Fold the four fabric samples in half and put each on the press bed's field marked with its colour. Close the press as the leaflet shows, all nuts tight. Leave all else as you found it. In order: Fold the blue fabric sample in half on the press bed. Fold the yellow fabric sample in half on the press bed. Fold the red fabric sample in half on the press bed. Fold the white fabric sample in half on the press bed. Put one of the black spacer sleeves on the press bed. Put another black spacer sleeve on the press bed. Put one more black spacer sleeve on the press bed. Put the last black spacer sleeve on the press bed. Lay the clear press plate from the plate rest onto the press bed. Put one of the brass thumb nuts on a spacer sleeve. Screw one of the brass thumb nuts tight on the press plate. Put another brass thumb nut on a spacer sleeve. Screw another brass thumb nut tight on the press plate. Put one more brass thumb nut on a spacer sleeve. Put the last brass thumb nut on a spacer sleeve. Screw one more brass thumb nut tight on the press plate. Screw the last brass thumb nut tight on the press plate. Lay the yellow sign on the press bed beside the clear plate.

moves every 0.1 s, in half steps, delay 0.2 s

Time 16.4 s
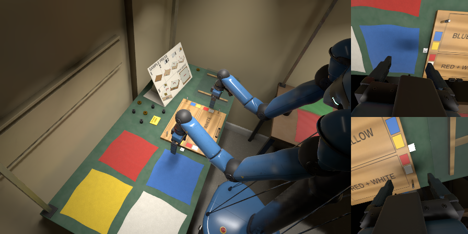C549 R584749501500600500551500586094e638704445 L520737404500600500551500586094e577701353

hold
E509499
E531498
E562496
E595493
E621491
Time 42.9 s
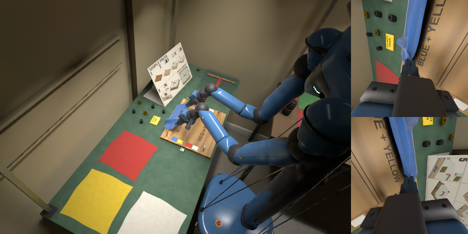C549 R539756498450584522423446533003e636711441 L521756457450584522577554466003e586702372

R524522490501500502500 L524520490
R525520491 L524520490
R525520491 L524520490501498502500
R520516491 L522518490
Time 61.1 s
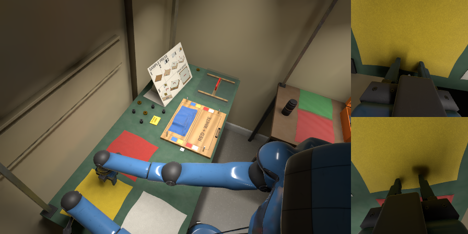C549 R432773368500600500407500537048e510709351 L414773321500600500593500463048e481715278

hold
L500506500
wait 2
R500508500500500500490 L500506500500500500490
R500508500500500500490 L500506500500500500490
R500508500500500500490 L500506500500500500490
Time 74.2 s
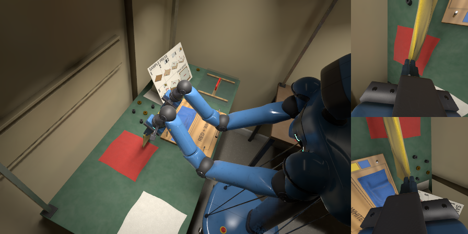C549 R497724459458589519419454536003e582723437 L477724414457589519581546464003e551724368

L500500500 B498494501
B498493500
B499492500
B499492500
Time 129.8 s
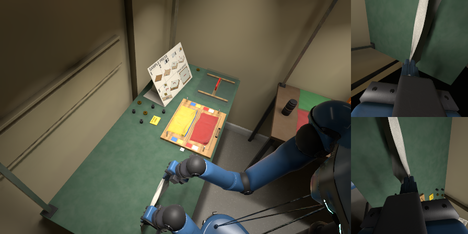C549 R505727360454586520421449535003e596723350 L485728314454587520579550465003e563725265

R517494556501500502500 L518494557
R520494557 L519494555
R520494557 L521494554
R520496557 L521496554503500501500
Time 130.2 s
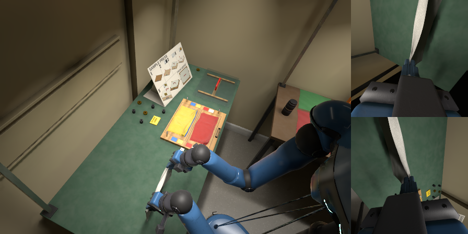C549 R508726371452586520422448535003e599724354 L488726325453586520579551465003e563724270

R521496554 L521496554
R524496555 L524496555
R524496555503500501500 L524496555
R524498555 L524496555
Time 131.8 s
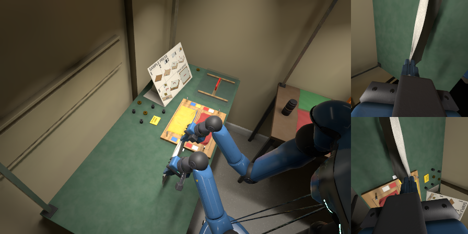C549 R524724406452585521422448534003e605725363 L504725360452585521578552466003e563718288

R500500500
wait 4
B500496500
B500489500
R502500504499500503500 B500481500
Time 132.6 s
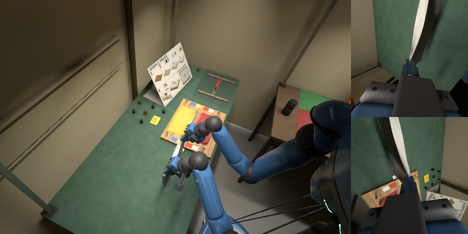C549 R524724406452585521422448534003e606725363 L504725360452585521578552466003e563718289

B500474500
B500468499
R502500504 B500461499
B500456500
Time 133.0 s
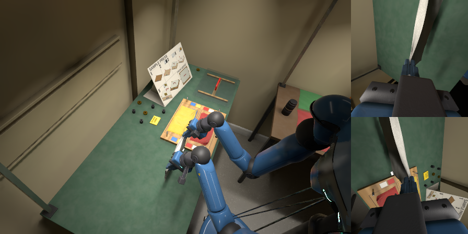C549 R529724418451585521423447534003e610725373 L509725372452585521578552466003e568718299

B500452500
B500448499
B500445500
B501443500
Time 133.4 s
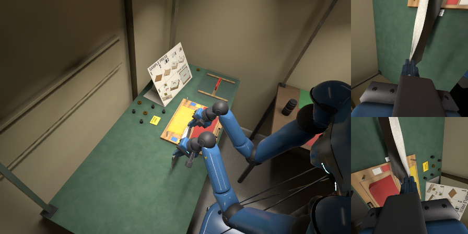C549 R537724436451585521423447534003e619725393 L517725390452585521578552466003e576718319

B501443499
B500443499
B500445500
B500447500
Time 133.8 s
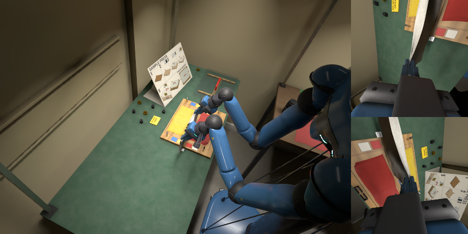C549 R547724460451585521423447535003e629725416 L527725414452585521578552466003e586718342

B500451499
B500454499
B500460500
B500466500
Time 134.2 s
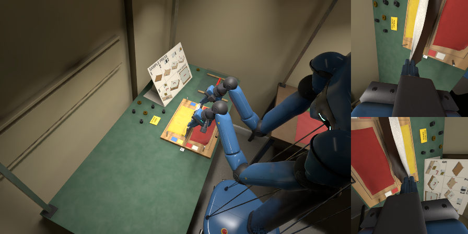C549 R557724480451585521423447535003e638725437 L536725435452585521578552465003e595718363

B500473500
B500480500
B500487500
hold
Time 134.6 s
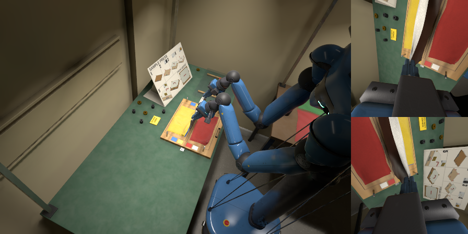C549 R562724492451585521423447535003e643725448 L541725446452585521578552465003e600718374

hold
hold
hold
hold
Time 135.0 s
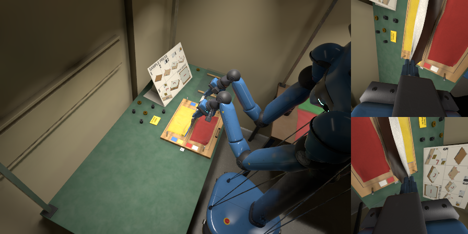C549 R562724493451585521423447535003e644725449 L541725447452585521578552466003e601718375

hold
hold
hold
hold
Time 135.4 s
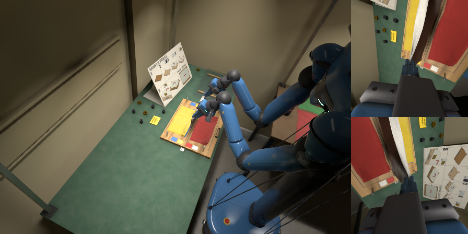C549 R562724493451585521423447535003e644725449 L542725447452585521578552465003e601718375

R496522495 L496520495
R493544494 L495542493
R493552494 L495550493501500502500
R493546494502498499500 L493544494
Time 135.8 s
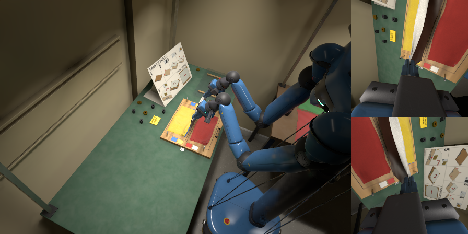C549 R561731492451585521423447535003e646726448 L541731446452585521578552465003e601720373

R496528495 L496526495
hold
hold
hold
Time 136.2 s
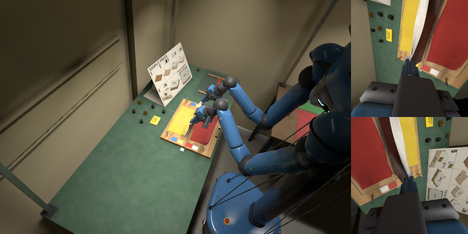C549 R560736491452585521422447534003e649727446 L540736446452585521578553466003e603721370

L500500500
hold
hold
R500498500
hold
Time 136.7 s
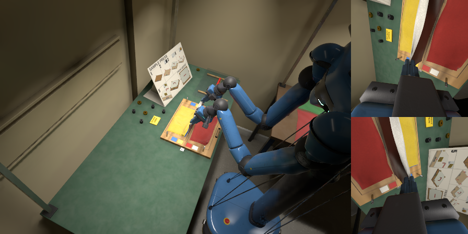C549 R560736492452585521422447534003e649727446 L540736446452585521578553466003e603721370

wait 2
R500506500 L502506499501498502500
R502514499 L502512499
R504520498 L504520500
R505524498 L506524499
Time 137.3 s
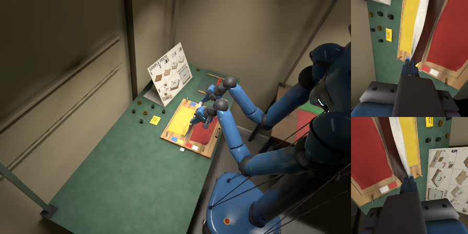C549 R560737491452585521422447534003e649727445 L540737446451585521578553466003e603721369

R514526496 L511526495
R519526494 L518524492
R522522490 L524520490
R525518487 L526518489
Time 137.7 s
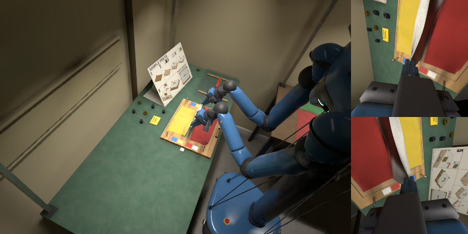C549 R563743490452585521422447534003e654727443 L543744444451585521578553466003e605723366

R527518488 L526518489
R526520489501502502500 L526520489
R524520490 L524522490501500502500
R524520490 L524520490
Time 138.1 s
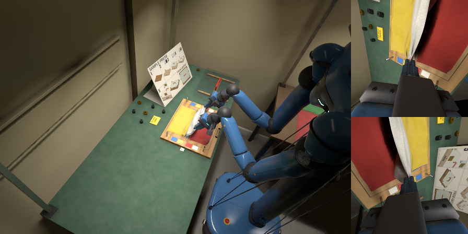C549 R568747488451585522423447534003e661728439 L548747442451585521578553466003e609725362

R524520490 L524520490
R524522490 L524522490
R524522490501500502500 L524522490501500502500
R524520490 L524520490
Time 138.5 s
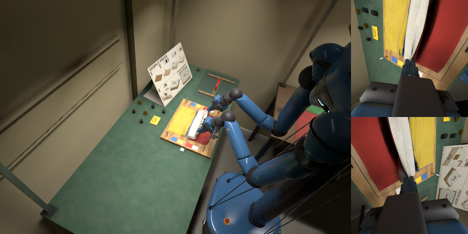C549 R573752486451584522423446534003e668728435 L554752440450584521577554467003e612726357

R524520490 L524522490
R524522490 L524520490
R526522489501500502500 L524520490
R526520489 L525520491501500502500
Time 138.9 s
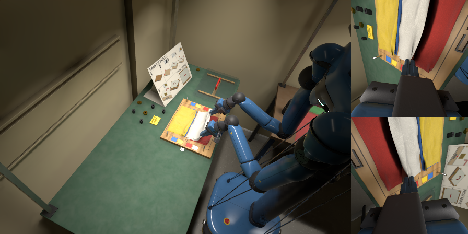C549 R579757483450584522423445534003e674727431 L560757437450584522577555467003e615727352

R526518489 L526520489
R524518490501500502500 L526520489
R522518490 L522518490503500501500
R518516492 L518514492
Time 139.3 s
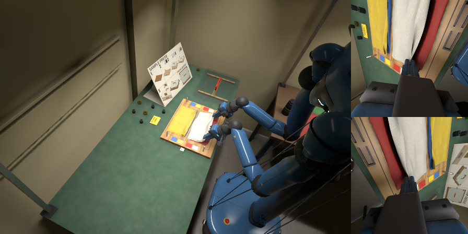C549 R585762481449583523424444534003e681725427 L565762435449583522576556467003e617728347

R513510494 L513510494
R509506496 L509508496
R505504498
hold
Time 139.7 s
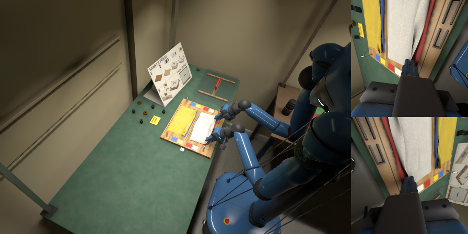C549 R587764480449583523424444534003e685724424 L568764434448583523576556468003e618728344

hold
hold
R500498500500498500531 L499496498498500501531
R500496500 L501494497
R503494501 L502494499
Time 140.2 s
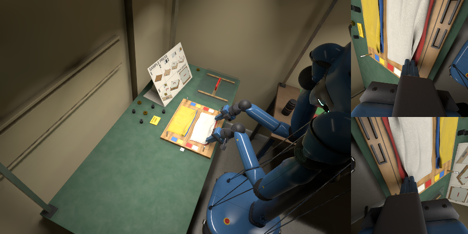C549 R588764480449583522424444533003e685724424 L568764434448583522576556467003e618728344

R502492499 L502494499
R504494498 L504494498500502500500
R504494498 L505494498
R507494497 L507494497
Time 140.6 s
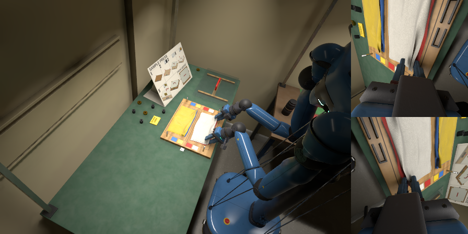C549 R588763479449583522424444533028e685724424 L568763434448583522576556467034e618728344

R509492496 L509492496
R515488494 L513488494
R518484492 L516482491
R520476491 L519474489
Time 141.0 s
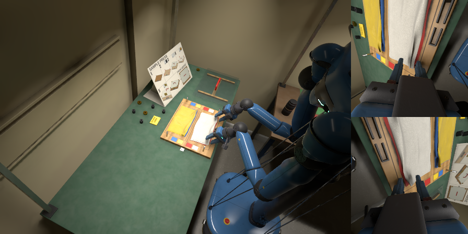C549 R591760478449583522424444533034e687723423 L571760432448583522576556466034e618728343

R518466492 L520466491
R515456494 L515458494
R507452497 L507454497
R502470499 L503470501
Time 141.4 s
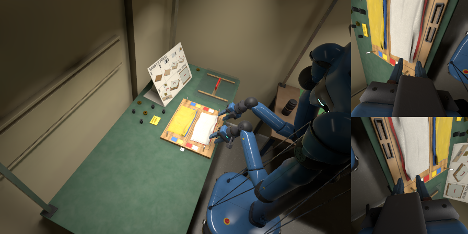C549 R595752477449583522424444533034e689722420 L575752431448583523576556467034e619728342

hold
R500500500
hold
R499498498498500501508 L497498499500498500508
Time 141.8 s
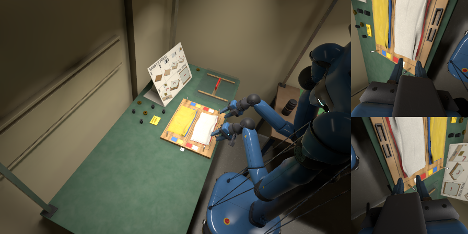C549 R595750477449583522424444533034e688723421 L575750431449583522576556466034e619728344

R489496496496506502500 L483494501503494497500
R476492495493512503500 L467490504507490495500
R463488490488516503500 L449488507510484493500
R453484488486520502500 L435486511513478490500
R448484486481524502500 L424484511515474489500
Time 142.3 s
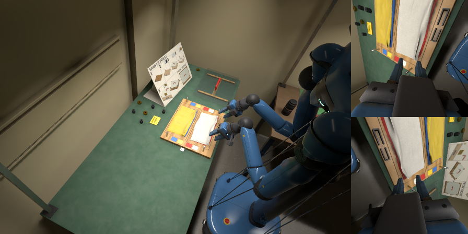C549 R591748476449583522427444540042e686724425 L570748431449583522579555473042e617728347

R443484484479528503500 L417484510517474488500
R442484482480528504500 L417486510518474490500
R442486482480526504500 L417488510518472490500
R443490484480526504500 L418490512517472488500
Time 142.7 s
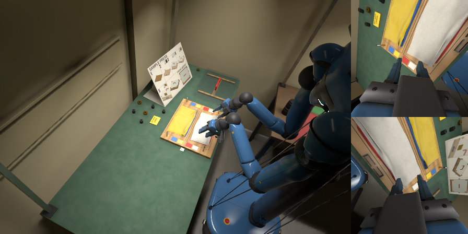C549 R577744472451585520440451563042e674727434 L550745434453585523587549498042e611726355

R443492484480528504500 L416492513515474489500
R443496484479528503500 L416496513515474489500
R442498482479526503500 L418498512518472490500
R442500482482526504500 L417500510518472490500
